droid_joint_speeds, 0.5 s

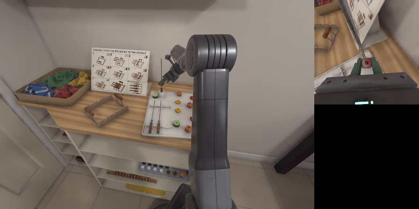R joints -43 42 57 40 61 111, 503 521 238, -11 66 -74, 99 16 0, 29. Torso joints 380. Base. Head 40 39. Camera -102 57 673, 60 49 -63, 64 -77 0

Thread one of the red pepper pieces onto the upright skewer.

[0.00, 0.02, 0.04, 0.02, -0.05, -0.02, 0.59, 0.000, 0.000, 0.000, 0.000, 0.00, 0.00]
